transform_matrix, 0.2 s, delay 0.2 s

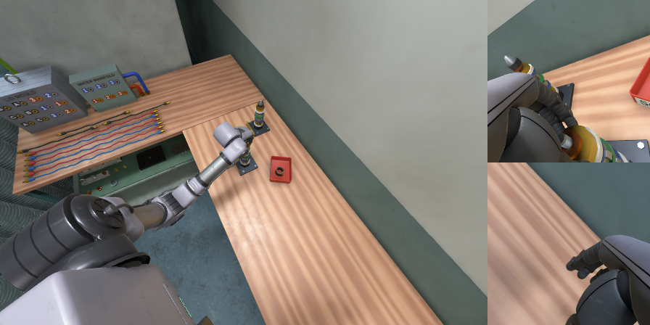R 291 -413 102, 0 0 -100, 100 0 0, 96, tips 15 -12 123, 26 105 124, 5 106 125, -16 106 122, -40 102 103. L 514 379 176, -1 0 -100, -97 -25 1, 37, tips 19 -18 124, 23 -70 125, 5 -70 125, -11 -40 59, -27 -37 54. Base. Head 48 62. Camera 203 47 879, 31 34 -89, 74 -67 0
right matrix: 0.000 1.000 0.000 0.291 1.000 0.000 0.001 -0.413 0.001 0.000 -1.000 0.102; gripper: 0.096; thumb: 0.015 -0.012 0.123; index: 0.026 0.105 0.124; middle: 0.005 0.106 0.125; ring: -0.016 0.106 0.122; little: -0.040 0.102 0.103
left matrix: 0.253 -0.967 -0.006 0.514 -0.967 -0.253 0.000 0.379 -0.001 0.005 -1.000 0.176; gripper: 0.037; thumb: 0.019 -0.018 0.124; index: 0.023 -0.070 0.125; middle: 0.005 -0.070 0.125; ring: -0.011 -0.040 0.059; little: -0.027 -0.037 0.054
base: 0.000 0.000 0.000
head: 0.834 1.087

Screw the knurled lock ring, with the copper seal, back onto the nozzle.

right matrix: 0.000 1.000 0.000 0.291 1.000 0.000 0.000 -0.413 0.000 0.000 -1.000 0.102
left matrix: -0.122 -0.993 -0.002 0.513 -0.993 0.122 -0.001 0.378 0.002 0.001 -1.000 0.176; gripper: 0.022; thumb: 0.017 -0.059 0.109; index: 0.021 -0.048 0.118; middle: 0.005 -0.050 0.117; ring: -0.011 -0.041 0.057; little: -0.027 -0.039 0.052
head: 0.832 1.087
